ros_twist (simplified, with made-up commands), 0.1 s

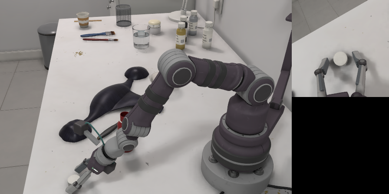R 292 266 21, 60 33 -73, 47 -88 0, 54. Camera -153 594 594, 49 -68 -54, -81 -59 0

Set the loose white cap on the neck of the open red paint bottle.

twist: {linear: {x: 0.000, y: 0.000, z: 0.006}, angular: {x: -0.07, y: -0.05, z: 0.00}}
gripper: {position: 0.014}
